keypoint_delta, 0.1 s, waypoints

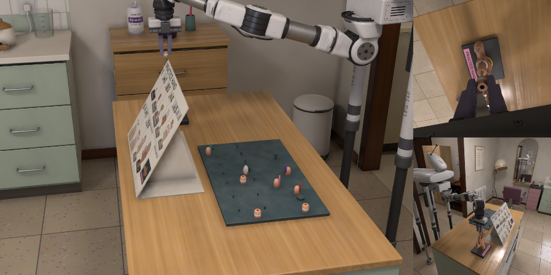R -150 583 1941, 0 100 0, 99 0 17, 17. Base. Camera 825, 0 43 90, 100 0 0

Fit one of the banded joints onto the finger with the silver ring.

R500505499516500503484500497 B500500500
